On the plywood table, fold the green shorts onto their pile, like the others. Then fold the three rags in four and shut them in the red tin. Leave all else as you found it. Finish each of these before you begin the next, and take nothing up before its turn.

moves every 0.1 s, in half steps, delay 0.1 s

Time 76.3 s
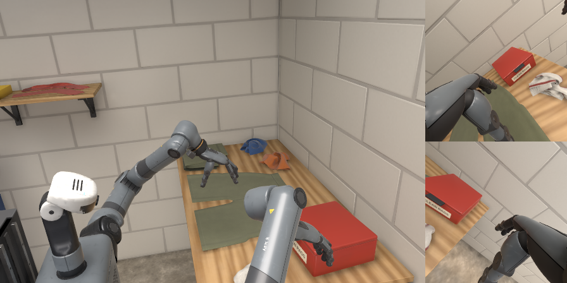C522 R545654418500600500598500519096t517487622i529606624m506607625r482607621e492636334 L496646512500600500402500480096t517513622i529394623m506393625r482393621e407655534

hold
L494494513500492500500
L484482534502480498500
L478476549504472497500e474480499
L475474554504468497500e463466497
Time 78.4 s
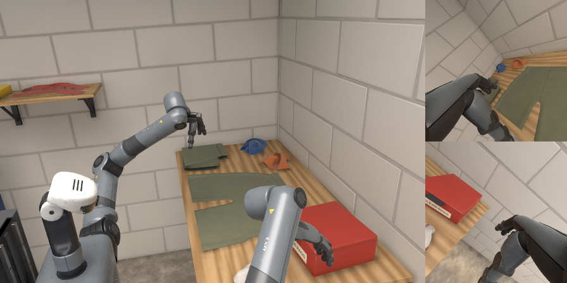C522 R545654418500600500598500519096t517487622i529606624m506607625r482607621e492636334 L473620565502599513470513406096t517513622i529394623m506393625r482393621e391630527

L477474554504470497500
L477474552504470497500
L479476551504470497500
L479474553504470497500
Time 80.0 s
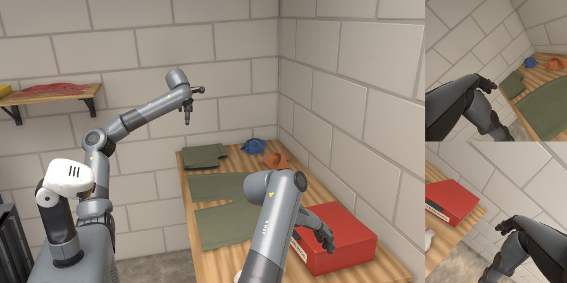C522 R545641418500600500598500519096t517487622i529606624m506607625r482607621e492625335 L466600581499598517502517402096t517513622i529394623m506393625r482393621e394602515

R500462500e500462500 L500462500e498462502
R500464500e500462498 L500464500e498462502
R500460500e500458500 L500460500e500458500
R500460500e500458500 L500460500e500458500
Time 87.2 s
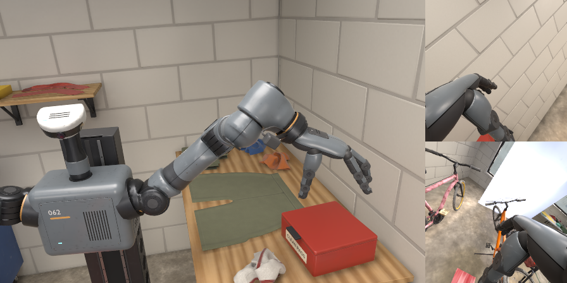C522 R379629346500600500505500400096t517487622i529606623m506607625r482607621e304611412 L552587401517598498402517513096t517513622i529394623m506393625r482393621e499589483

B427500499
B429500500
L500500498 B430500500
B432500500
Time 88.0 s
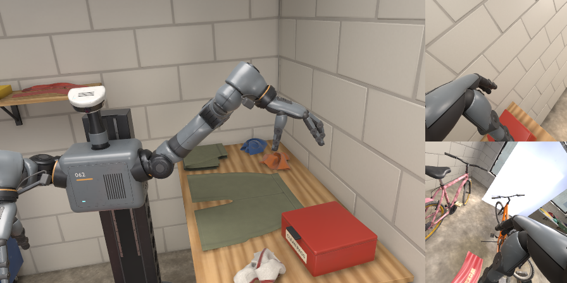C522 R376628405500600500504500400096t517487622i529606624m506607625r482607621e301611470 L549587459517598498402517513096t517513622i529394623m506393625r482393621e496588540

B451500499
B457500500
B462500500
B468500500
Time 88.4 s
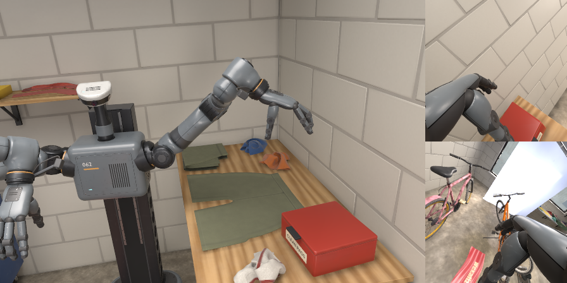C522 R375628424500600500504500400096t517487622i529606624m506607625r482607621e300611489 L548587478517598498402517513096t517513622i529394623m506393625r482393621e495588560

B473500500
B479500500
B485500500
B492500500
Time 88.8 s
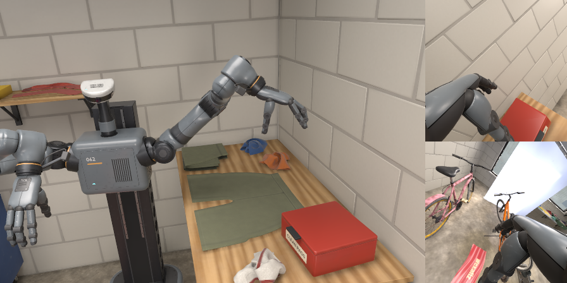C522 R374628434500600500504500400096t517487622i529606624m506607625r482607621e300611499 L548587488517598498402517513096t517513622i529394623m506393625r482393621e495588569

B497500501
B500500506
B500500514
B500500525
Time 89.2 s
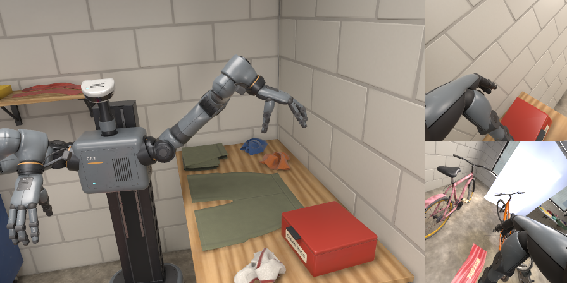C522 R376629434500600500506500400096t517487622i529606624m506607625r482607621e301611498 L549587490517598499402517511096t517513622i529394623m506393625r482393621e495588572

R504498503 L503500506 B500500534
L505500505 B500500541
B500500548
L500500502500498500500 B500500554
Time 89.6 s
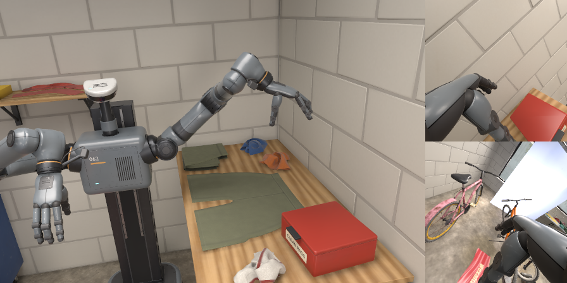C522 R395629434500600500517500402096t517487622i529606623m506607625r482607621e312611489 L560587511517598500402517500096t517513622i529394623m506393625r482393621e496589585

B500500560
R500498502 B500500566
R503498504 B500500571
L502500502 B500500575
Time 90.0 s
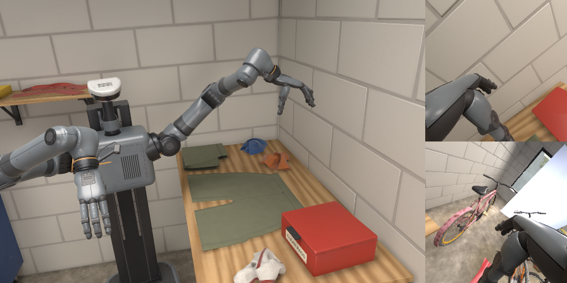C522 R424629440500600500536500407096t517487622i529606623m506607625r482607621e332611478 L571587546517598504404517480096t517513622i529394623m506393625r482393621e494589607

B500500579
B500500582
L498498502 B500500584
B500500585
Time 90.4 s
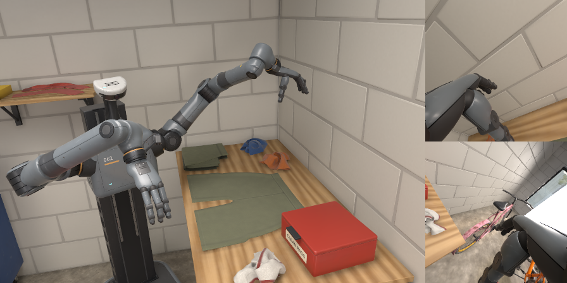C522 R459629454500600500557500418096t517487622i529606623m506607625r482607621e360611469 L576587592515598508411517458096t517513622i529394623m506393625r482393621e487589633

L498500502 B500500584
R500500500 B500500583
B500500581
B500500578
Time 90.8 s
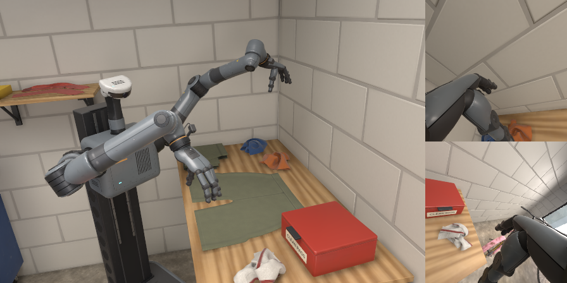C522 R489629477499600500576500435096t517487622i529606623m506607625r482607621e390611467 L569587640513598511424517437096t517513622i529394623m506393625r482393621e472589657

B500500575
B500500570
B500500565
B500500559
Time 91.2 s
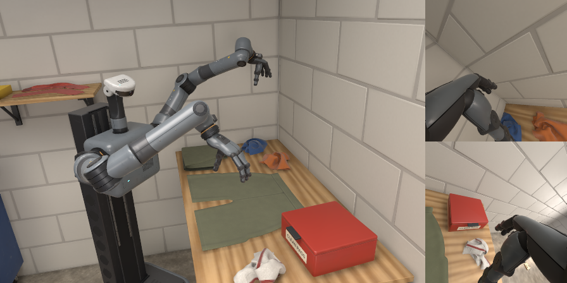C522 R510629502499600500588500452096t517487622i529606623m506607625r482607621e416611471 L553587678510598514439517422096t517513622i529394623m506393625r482393621e456589674

R498500498 L500498498 B500500552
B500500545
L499500496 B500500537
R499500496 B500500529
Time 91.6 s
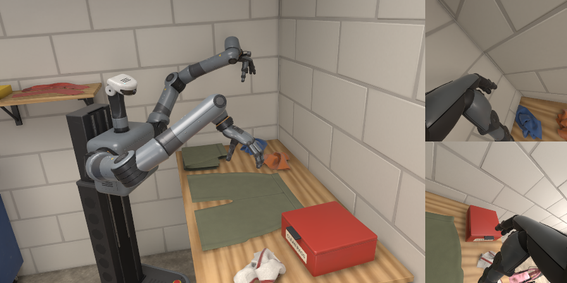C522 R521629520500600500594500465096t517487622i529606623m506607625r482607621e432611477 L539587701508598515451517415096t517513622i529394623m506393625r482393621e443589683

B500500522
L502498498 B500500513
R497500496 L503498496
hold
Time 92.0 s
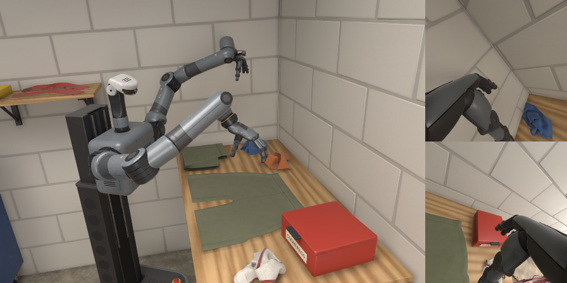C522 R524629526500600500595500469096t517487622i529606623m506607625r482607621e437611479 L534587707508598515455517413096t517513622i529394623m506393625r482393621e439588686

hold
L498500500
hold
hold
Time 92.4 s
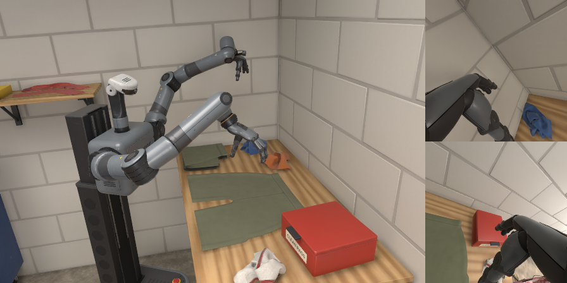C522 R524629526500600500595500469096t517487622i529606623m506607625r482607621e436611478 L534587707508598516454517413096t517513622i529394623m506393625r482393621e439588686

hold
hold
hold
R499500506502500500500
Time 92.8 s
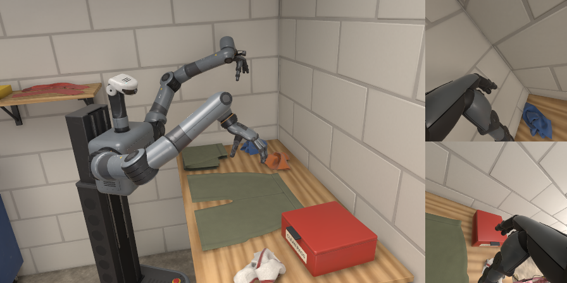C522 R524629525500600500595500469096t517487622i529606623m506607625r482607621e436611478 L535587707508598516454517413096t517513622i529394623m506393625r482393621e439588686

R498500516506500499500
R494502533510498499500e500496502
R493504549516498500500e501492504
R486504564522498501500e503492506
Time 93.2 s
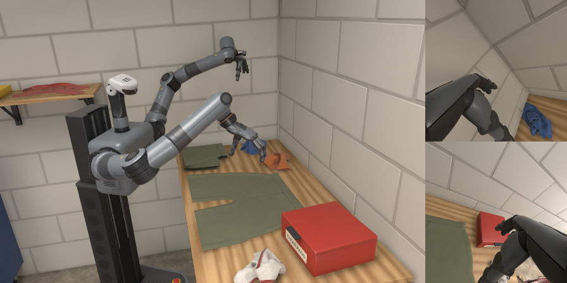C522 R523629532500600507595502470096t517487622i529606623m506607625r482607621e437610479 L535587707508598516454517413096t517513622i529394623m506393625r482393621e439588686

R481504581531498502500e505494507
R474506594535500505500e505490509
R466506607542502509500e506486511
R457504617546504514500e504484512
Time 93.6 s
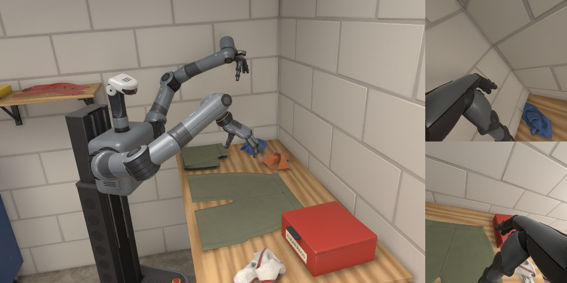C522 R518630553497595532595513471096t517487622i529606623m506607625r482607621e438608481 L535587707508598516454517413096t517513622i529394623m506393625r482393621e439588686

R446504622551508521500e506486513
R436498626554512529500e506486513
R428496627557516537500e506484515
R422494624559522547500e504482516
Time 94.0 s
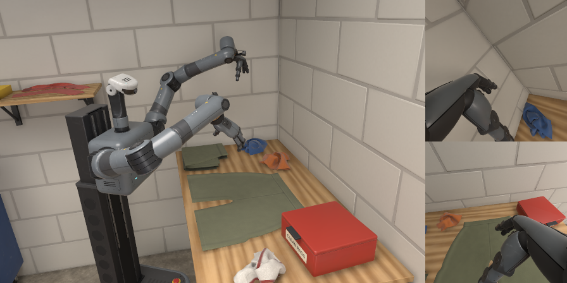C522 R504630581485573567587542474096t517487622i529606623m506607625r482607621e439604485 L534587707508598516454517413096t517513622i529394623m506393625r482393621e439588686

R419490620560528558500e504482518
R424486609558534569500e506484517
R429484600557540579500e507484519
R440482593552544588500e509488521
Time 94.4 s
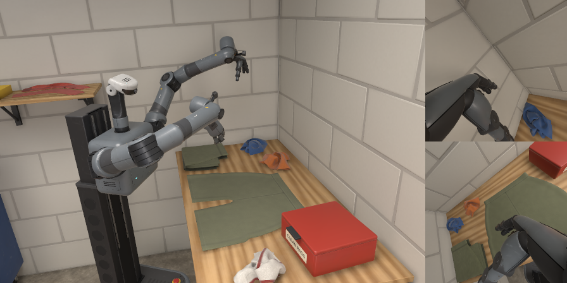C522 R488625607481528594549586484096t517487622i529606623m506607625r482607621e440600489 L534587707508598516454517413096t517513622i529394623m506393625r482393621e439588686

R453482585549546596500e513496522
R470484577546548601500e519504524
R485486571542548605500e524514525
R501490566541546610500e530528526
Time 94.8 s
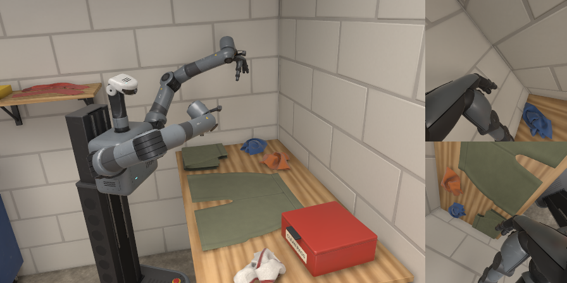C522 R482620624512490599477596513096t517487622i529606623m506607625r482607621e444600494 L534587707508598516454517413096t517513622i529394623m506393625r482393621e439588686

R514494563539544612500e536544529
R526502559537542612500e538556529
R532510554535540612500e539570533
R537520550531538613500e537582535
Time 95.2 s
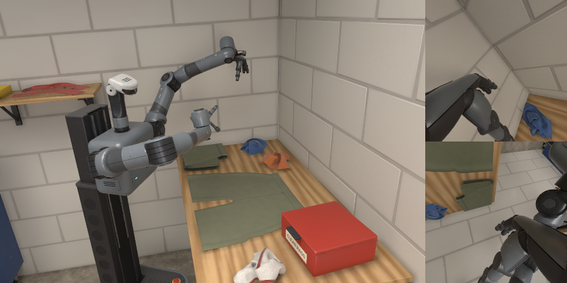C522 R489621637553491585425543551096t517487622i529606623m506607625r482607621e452611501 L534587707508598516454517413096t517513622i529394623m506393625r482393621e439588686

R536534544525534614500e533590536
R530550542519532614500e527590537
R518562542511530610500e519584540
R499578540498528605500
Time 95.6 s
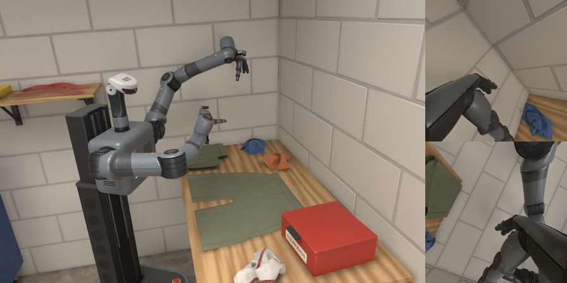C522 R495632646563531571435471571096t517487622i529606623m506607625r482607621e458628510 L535588707508598516454517413096t517513622i529394623m506393625r482393621e439588686

R482586535487524597500e510560547
R465586527477520584500e506548542
R452580519467516571500e503534538
R446572507463512555500e503518536
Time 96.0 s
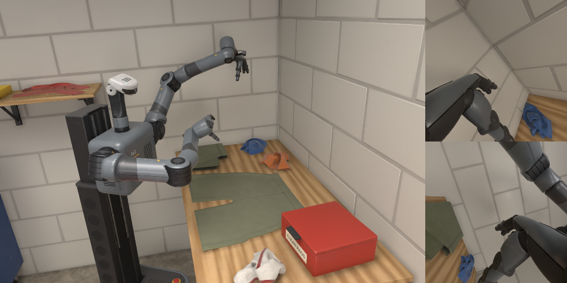C522 R488652652538575553474454585096t517487622i529606623m506607625r482607621e460638519 L535587707508598516454517413096t517513622i529394623m506393625r482393621e439588686

R443562498461506544500e502506530
R444552489462502533500e504496530
R448544485461500527500e501498526
R451536480465500523500e501498524
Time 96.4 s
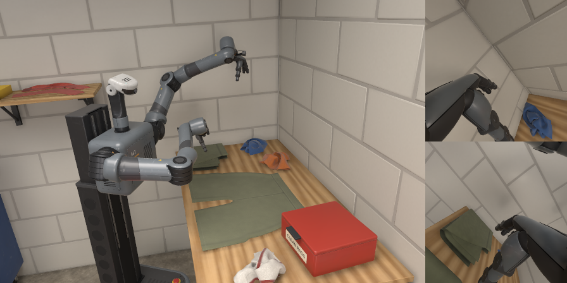C522 R475665649516595528487474596096t517487622i529606623m506607625r482607621e460639525 L534587707508598516454517413096t517513622i529394623m506393625r482393621e439588686

R455528480468500518500e501496520
R459526479472498516500e500498518
R465518482478498513500e500496516
R474514483481498509500e501494508
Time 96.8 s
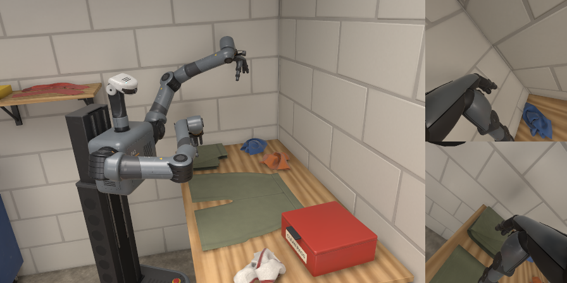C522 R466671644503600508488493599096t517487622i529606623m506607625r482607621e460638529 L534587707508598516454517413096t517513622i529394623m506393625r482393621e439588686

R480508487487498506500e501496508
R487504492491498505500e501496504
Re500496502
R498502498
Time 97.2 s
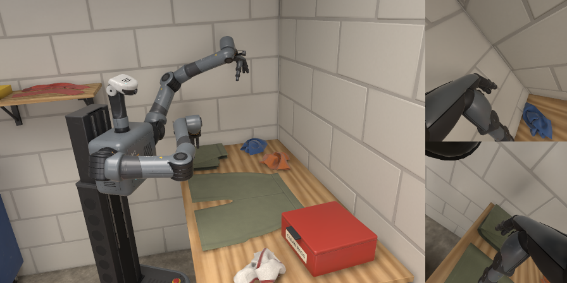C522 R462673642500600500487500599096t517487622i529606623m506607625r482607621e460637530 L534587707508598516454517413096t517513622i529394623m506393625r482393621e439589685

hold
hold
L504518487500514502500
L509536475501530506500
L512544468501536506500
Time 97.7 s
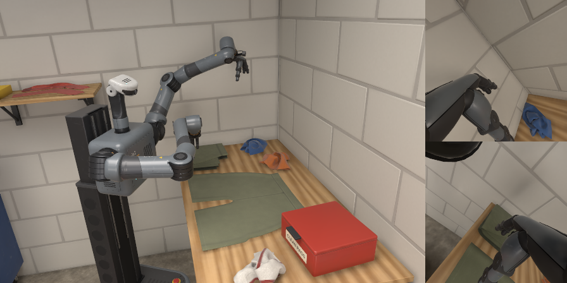C522 R462672642500600500487500599096t517487622i529606623m506607625r482607621e460637530 L535590705508599515448517416096t517513622i529394623m506393625r482393621e439592689

L512542468501536506500
L514542466501536506500e530576540
L514540466503536506500e545588532
L514542466501536506500
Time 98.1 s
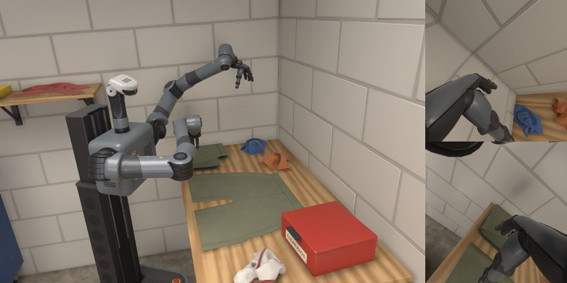C522 R462672642500600500487500599096t517487622i529606623m506607625r482607621e460637530 L538599698507599514427515434096t517513622i529394623m506393625r482393621e445608697

R500500500 L512546470501534508500
L510542470501534506500
L510540468501534506500
L510540468501534506500
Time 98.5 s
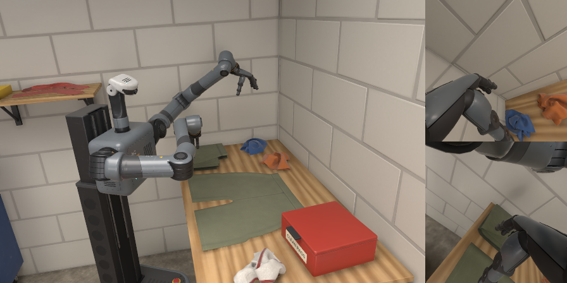C522 R462672642500600500487500599096t517487622i529606623m506607625r482607621e460637530 L541609691506599514411512455096t517513622i529394623m506393625r482393621e450623699

L512542466501536506500
L512544468501536508500
L514542468501534508500
L512542468501534506500
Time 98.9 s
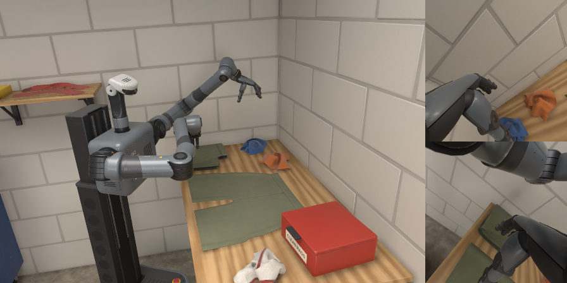C522 R462672642500600500487500599096t517487622i529606623m506607625r482607621e460637530 L543618684505599514402507480096t517513622i529394623m506393625r482393621e452630699

L512542468501536506500
L512542468501536506500
L512542468501536506500
L512542468501534506500
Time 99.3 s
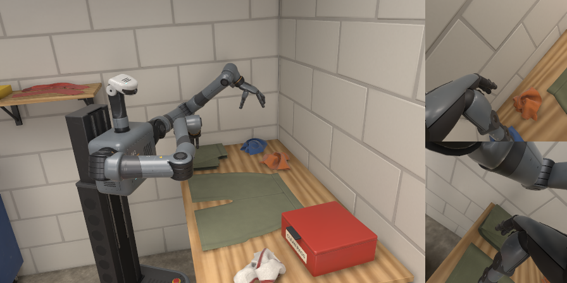C522 R462672642500600500487500599096t517487622i529606623m506607625r482607621e460637530 L546627677504599514400503507096t517513622i529394623m506393625r482393621e453635699

L510540470501534504500e504518497
Re500506502 L508538473500536502500e498520498
L507540475500536500500
L505540475500534500500
